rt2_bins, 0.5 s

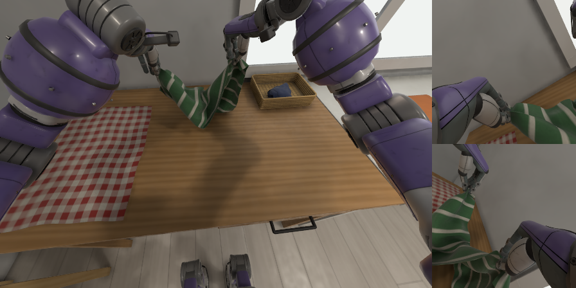R 649 -110 1049, 31 3 -95, 68 69 25, 0, tips 17 37 124, 21 49 125, 7 50 125, -13 47 121. L 611 123 1048, 31 7 -95, -94 -11 -31, 0, tips 16 -42 124, 22 -55 127, 5 -41 123, -13 -47 122. Base. Head -6 54. Camera 172 -8 1259, 59 -6 -81, -10 -99 0

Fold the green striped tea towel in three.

0 100 87 186 133 97 107 255 128 128 128 128 128 128 128 128 128 128 128 128 128 119 187 147 103 58 255 128 128 128 128 128 128 128 128 128 128 128 128 128 128 128 128 128
